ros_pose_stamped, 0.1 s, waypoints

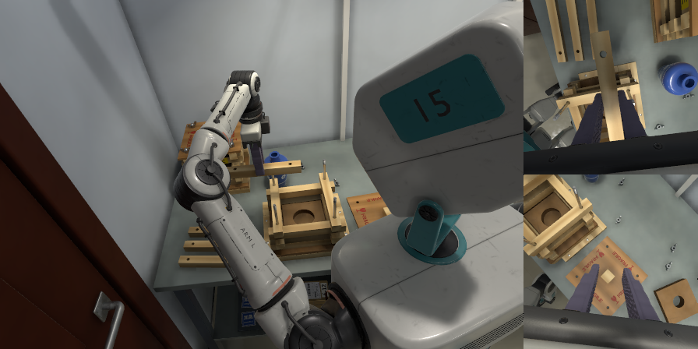R 378 -207 270, 36 13 -92, 34 -94 0, 40. L 537 139 253, 0 0 -100, 92 -40 0, 25. Base. Camera -154 321 846, 73 -19 -66, -37 -92 -14
right_pose: {position: {x: 0.3776, y: -0.2066, z: 0.2698}, orientation: {x: -0.966, y: -0.170, z: -0.193, w: 0.033}}
right_gripper: {position: 0.0399}
left_pose: {position: {x: 0.5371, y: 0.1391, z: 0.2535}, orientation: {x: 0.837, y: 0.547, z: 0.000, w: 0.001}}
left_gripper: {position: 0.0250}
base: {forward: 0.0000, left: 0.0000, turn_left: 0.000}

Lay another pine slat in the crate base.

right_pose: {position: {x: 0.3774, y: -0.2065, z: 0.2690}, orientation: {x: -0.966, y: -0.166, z: -0.196, w: 0.033}}
left_pose: {position: {x: 0.5225, y: 0.0723, z: 0.2624}, orientation: {x: 0.826, y: 0.564, z: -0.002, w: 0.000}}
left_gripper: {position: 0.0003}
